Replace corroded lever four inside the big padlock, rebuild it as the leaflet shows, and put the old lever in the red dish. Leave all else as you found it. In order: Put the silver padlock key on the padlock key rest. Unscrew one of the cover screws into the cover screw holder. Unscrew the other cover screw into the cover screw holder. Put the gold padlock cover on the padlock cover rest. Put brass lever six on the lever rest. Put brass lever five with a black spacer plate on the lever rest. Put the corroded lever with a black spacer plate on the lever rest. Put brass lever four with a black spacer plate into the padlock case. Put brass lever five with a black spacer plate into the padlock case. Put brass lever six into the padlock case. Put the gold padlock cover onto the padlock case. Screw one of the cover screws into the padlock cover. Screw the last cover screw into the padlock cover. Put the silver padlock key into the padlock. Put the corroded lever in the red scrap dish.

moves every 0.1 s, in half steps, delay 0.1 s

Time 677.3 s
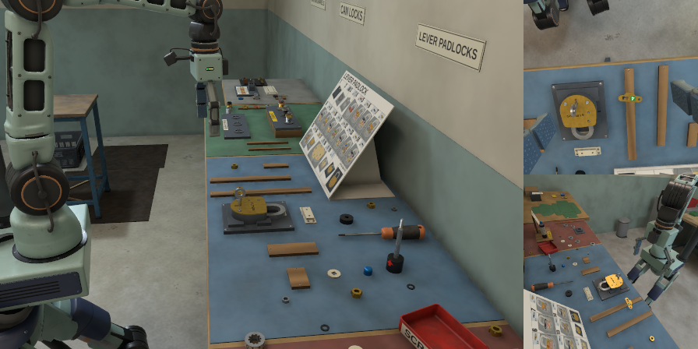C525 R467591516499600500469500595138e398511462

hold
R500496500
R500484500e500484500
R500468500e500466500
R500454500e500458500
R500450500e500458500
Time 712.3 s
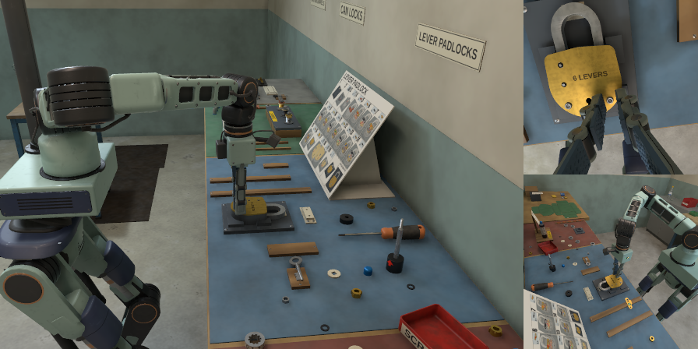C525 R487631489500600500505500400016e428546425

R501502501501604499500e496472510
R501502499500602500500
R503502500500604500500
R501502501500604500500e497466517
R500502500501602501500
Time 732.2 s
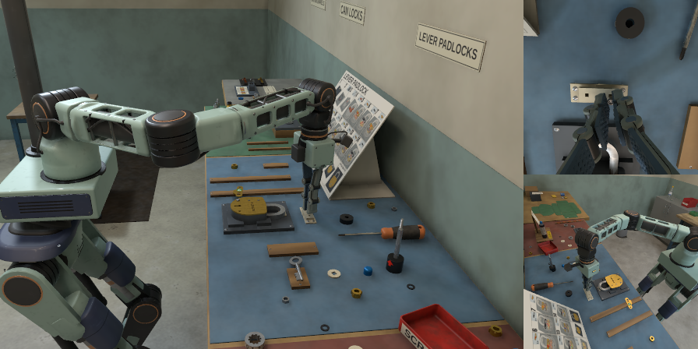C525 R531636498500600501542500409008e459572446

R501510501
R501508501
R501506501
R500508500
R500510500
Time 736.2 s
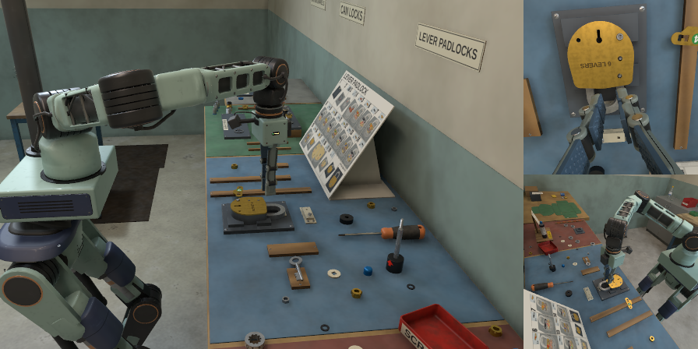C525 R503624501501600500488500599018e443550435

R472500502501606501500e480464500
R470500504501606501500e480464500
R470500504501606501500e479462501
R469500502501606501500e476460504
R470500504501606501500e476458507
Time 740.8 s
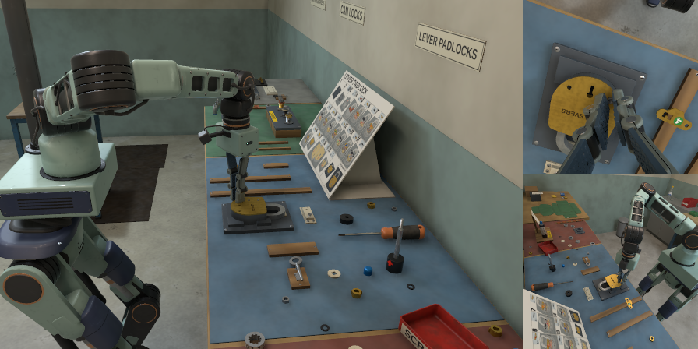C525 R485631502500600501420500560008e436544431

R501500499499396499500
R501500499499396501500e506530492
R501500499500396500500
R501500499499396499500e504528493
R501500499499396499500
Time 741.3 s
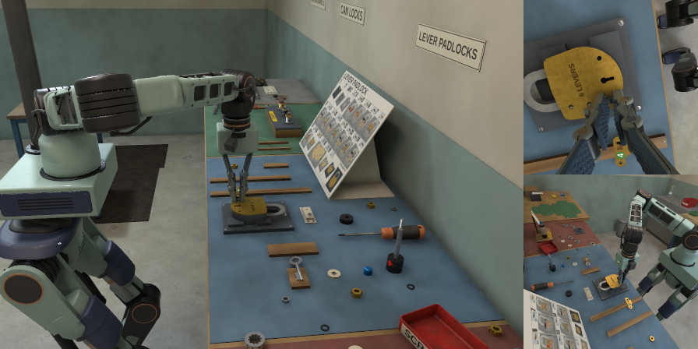C525 R485631502500600501406500466008e437553428

R501500499499396499500e504524496
R501502499499394499500
R501502499499396499500e503526494
R501502499499396499500
R501502499500396500500e503522497
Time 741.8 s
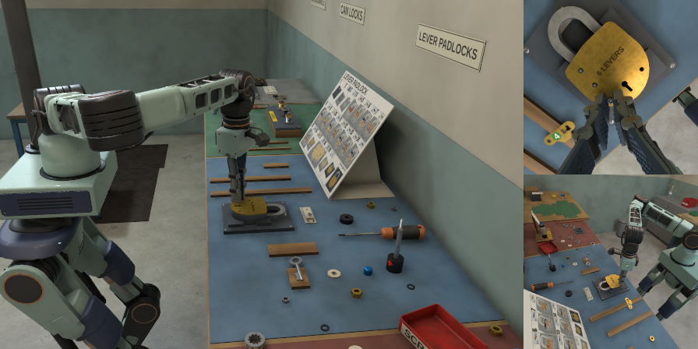C525 R485631502500600501488501401008e438559427

R501502499500410500500
R501500499499438499500e503512500
R501500499499464499500
hold
R501500499500498500500
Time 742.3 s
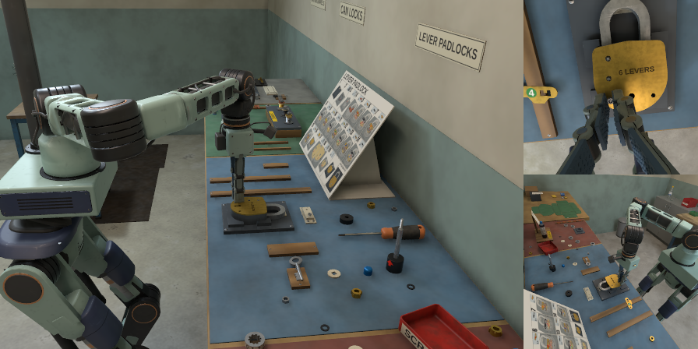C525 R485631502500600501529501404008e439562427

hold
hold
R501500499500502500509
hold
hold
hold
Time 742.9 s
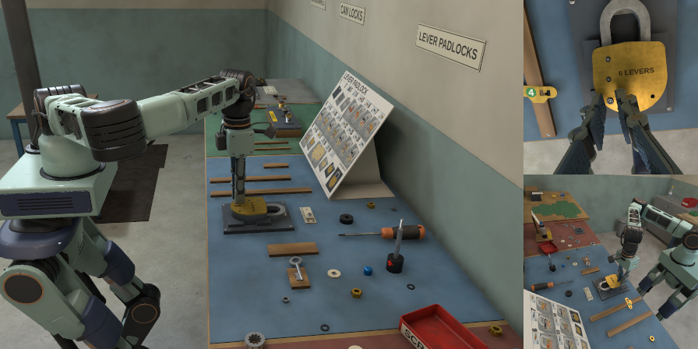C525 R485631502500600501529501404017e439562427

R497502500500508500500
R497500500500524500500
R500500500500550500500e500490503
R501500501500580500500e500488503
R499500501501600501500
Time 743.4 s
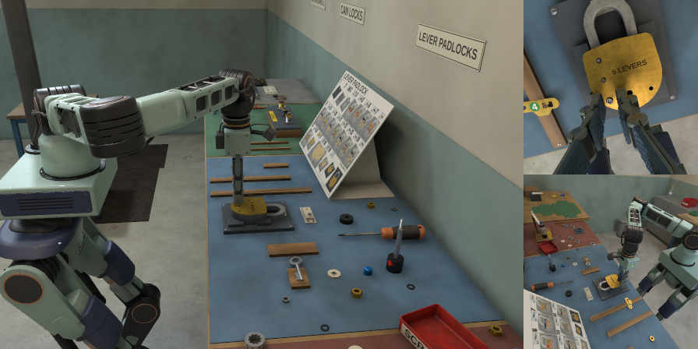C525 R485631502500600500482500402017e439560427

R499500501501604501500e496480501
R500500500500604500500
R500500500500604500500e497480503
R500500500500606500500
R500500500503606500500e493474504
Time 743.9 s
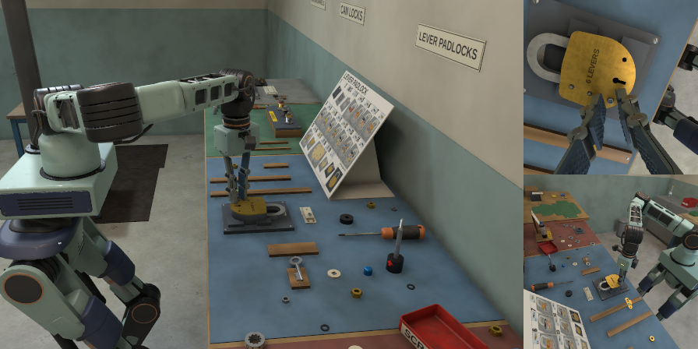C525 R485631502500600500412500453017e438553428

R500500500503604500500e493476504
R500500500500604500500e497478506
R500500500500604500500
R500500500501604501500e496470510
R500500500501604501500
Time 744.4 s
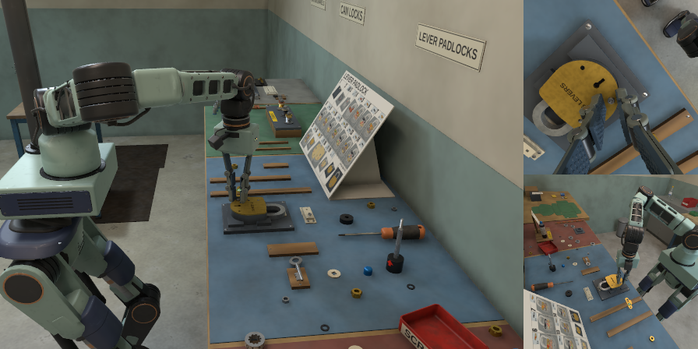C525 R485631502500600500412500548017e436545430

R500500500501604501500e494470511
R500500500500604500500e493472510
R500500500500604500500
R500500500500604500500e494466514
R500500500503606500500
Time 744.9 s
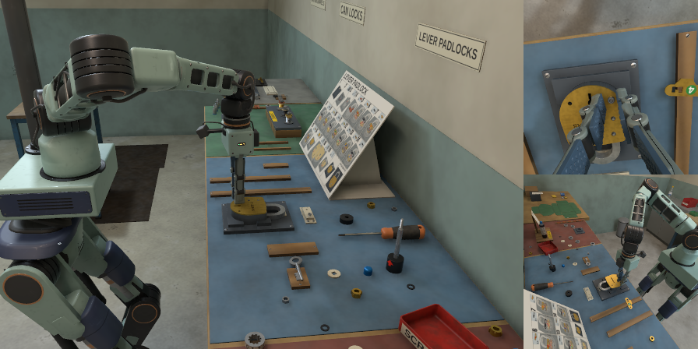C525 R485631502500600500503500600017e435536434

R500500500503604500500e493466515
R499500501500604500500e494468517
R500500500500604500500
R500500500501604501500e491462525
R500500500500604500500e493462527
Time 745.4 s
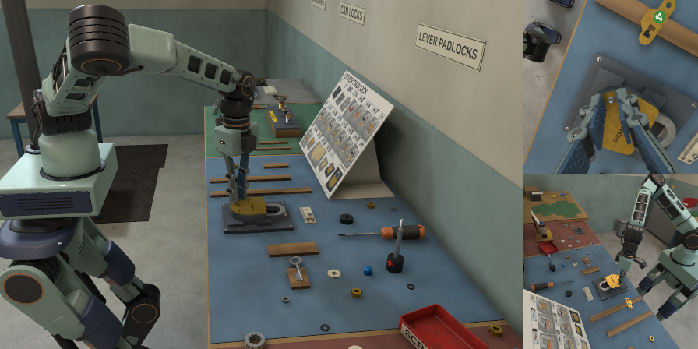C525 R485631502500600501580500560017e433526440

R500500500500604500500
R499500501501604499500e492462530
R500500500501604499500
R500502500501588501500
R499502501501562501500e492458549
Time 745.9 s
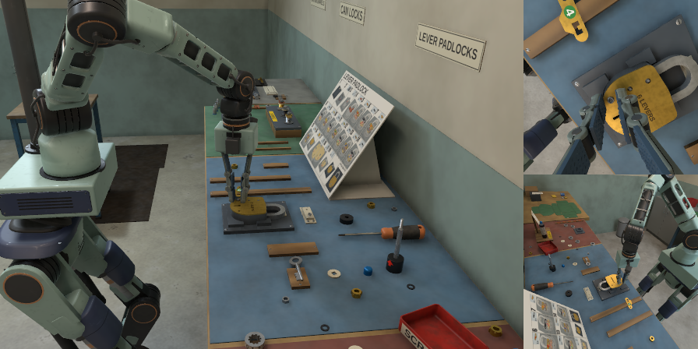C525 R485631502500600501595500470017e431515449

R499502501500536500500
R499502499e497482523
R499502499500502500500
hold
hold
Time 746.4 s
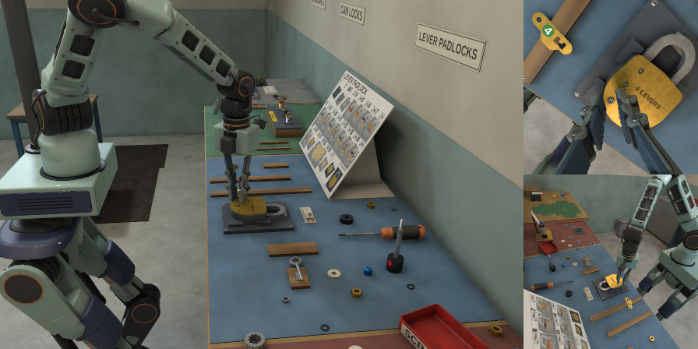C525 R485631502500600501589500455017e430510455

R500502500500500500492
hold
hold
R500500500500498500496
R500500500
hold
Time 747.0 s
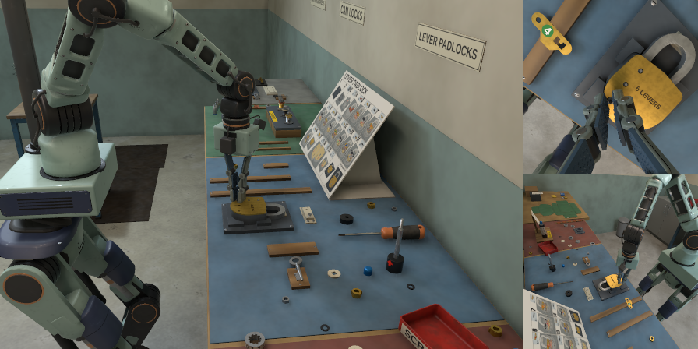C525 R485631502500600500589500455008e430510455

R500500500500490500500e499498504
R500500500500476500500e498494510
R500500500500450500500
R500500500500420500500
R500500500500402500500e508532462
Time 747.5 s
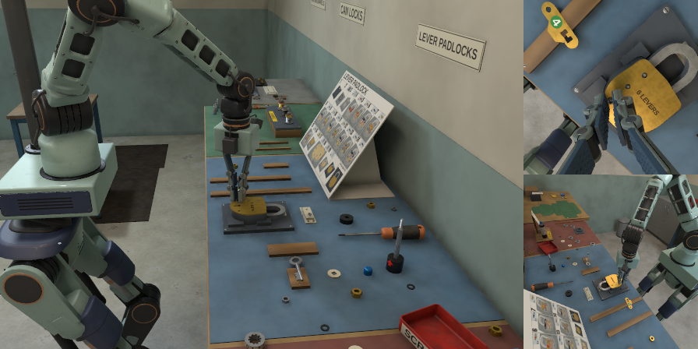C525 R485631502500600501598500482008e430511454

R500500500499396499500e509538458
R500500500500394500500
R500500500500394500500e508542462
R500500500500396500500
R500500500500396500500e508542465
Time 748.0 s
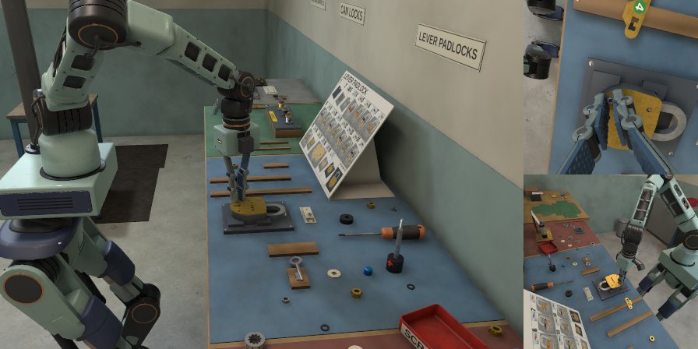C525 R485631502500600501569500572008e432522444

R500500500500396500500
R500500500500396500500e508542470
R500500500499396499500
R500500500500396500500e506540475
R500500500500396500500
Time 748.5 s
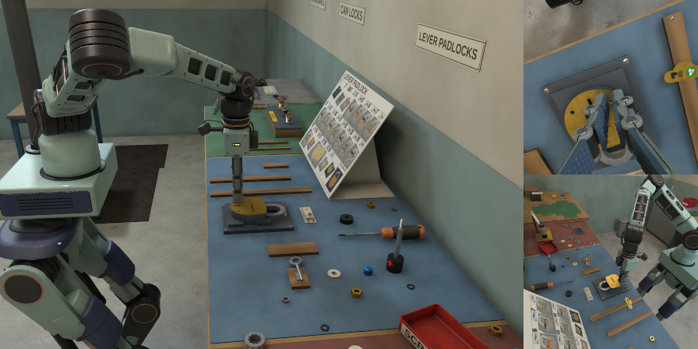C525 R485631502500600500468500595008e434533436

R500500500500396500500e507540479
R500500500499398499500
R501500499500396500500e506536483
R501500499500396500500
R501500499499396499500e504534487
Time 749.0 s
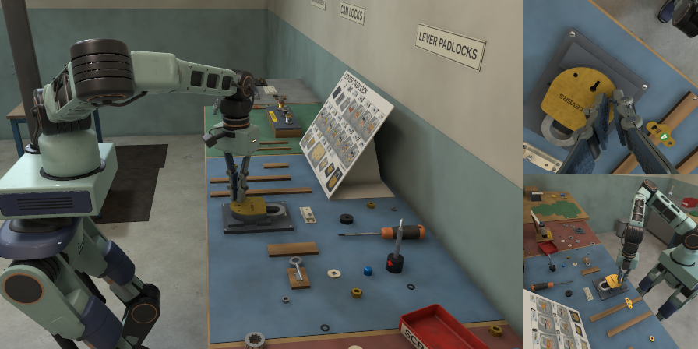C525 R485631502500600501406499534008e436542431

R500500500499396499500
R501500499499394499500e504530490
R501500499500396500500e506532492
R501500499500396500500e506532492
R500500500499394499500
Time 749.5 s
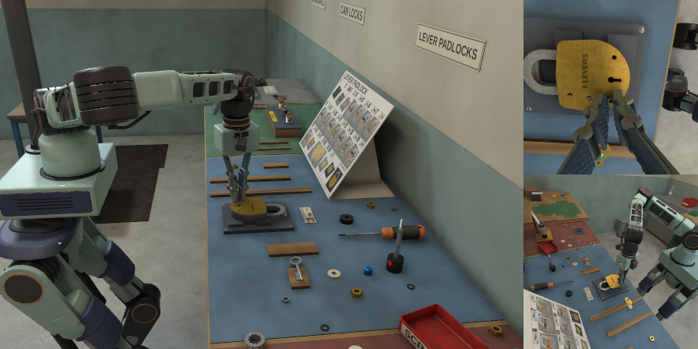C525 R485631502499600501420500439008e437551429

R500500500499396499500e504528493
R501500499499396499500
R500500497500396500500e503528494
R500500497500410500500
R500500497499436499500
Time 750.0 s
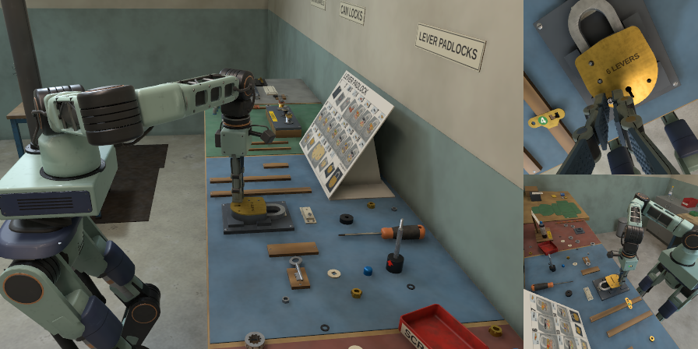C525 R485631502499600501506501400008e438558427

R500500500499464499500
R501500499500486500500
hold
hold
R500500497500502500509
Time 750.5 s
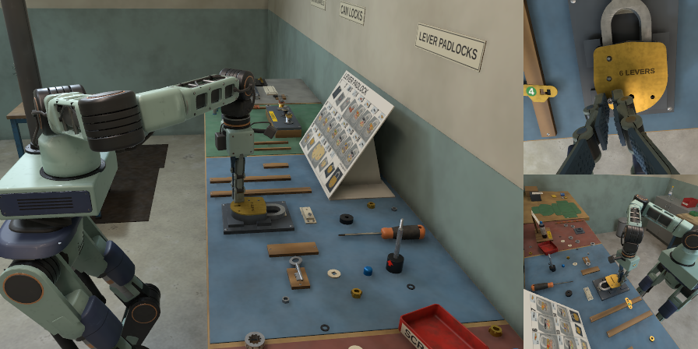C525 R485631502500600501530501405008e438558427

hold
R500500500
hold
R500500503500502500500
R500500500500516500500e500500500
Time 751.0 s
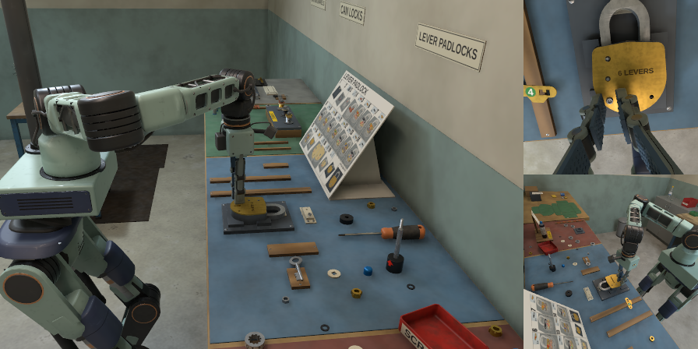C525 R485631502500600501529501404017e438558427

R500498500500536500500
R500498500500566500500e499490501
R500500500500592500500
R500502500500602500500e496474504
R499500501501604501500
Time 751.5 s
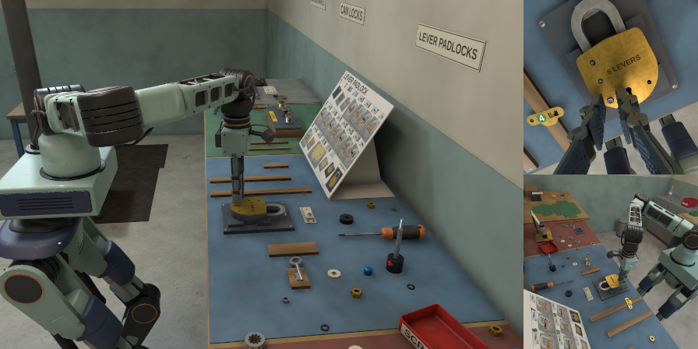C525 R485631502500600500463500407017e438554428

R499500501501604501500e496476504
R500500500500604500500
R500500500500604500500e494474506
R500498500500604500500
R500500500501604501500e493472507
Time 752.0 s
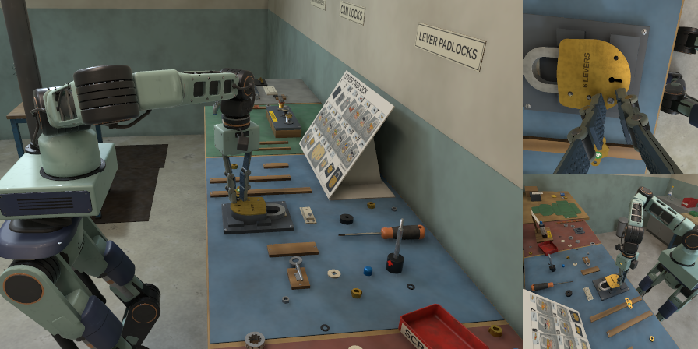C525 R485631502500600500404500471017e437546430

R500500500503602500500e493474507
R501500499501604499500e493470510
R500500500500604500500
R499500501501604501500e496468515
R500500500501604501500
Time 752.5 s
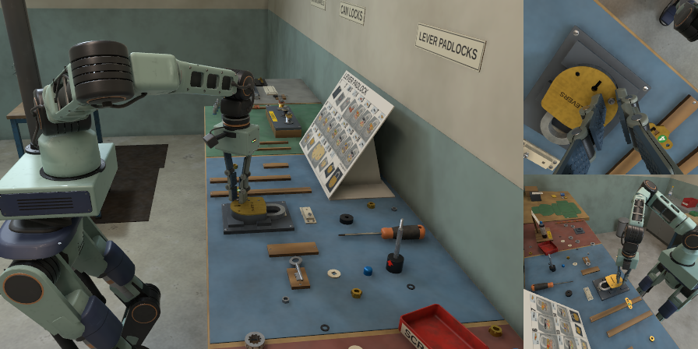C525 R485631502500600500424500564017e435537434

R500500500501604501500e494466517
R500500500500604500500e494468517
R500500500500606500500
R500500500501604501500e493462524
R500500500500604500500e493464524
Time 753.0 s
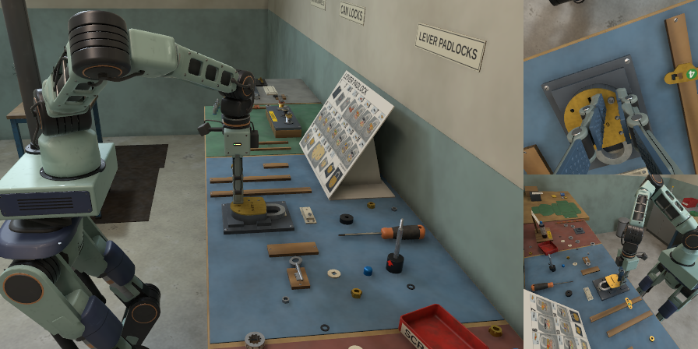C525 R485631502500600500513500599017e433527440

R500500500500604500500
R499500501501604499500e490462530
R500500500501604499500
R500500500501602501500e492464532
R501500501501604501500
